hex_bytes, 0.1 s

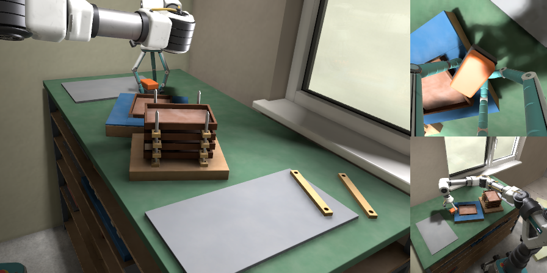R -160 434 1238, 5 98 -18, 80 7 60, 36, tips 0 -40 199, 5 16 194, -4 16 194. Base. Camera 1290, 4 44 90, 100 -8 0

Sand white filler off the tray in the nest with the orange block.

89380D7DF80C877889E04800800800800800800800800800800800800
